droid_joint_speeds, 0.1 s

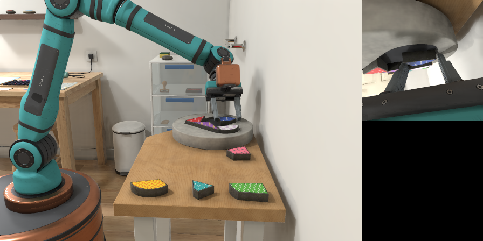R joints 8 15 101 -56 66 105, 773 -270 53, 3 -77 -64, 100 5 -1, 59. Camera 601 -1197 329, 3 95 -30, 100 -4 0

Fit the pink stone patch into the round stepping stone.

[0.00, -0.03, -0.07, 0.03, 0.05, -0.08, 0.38]
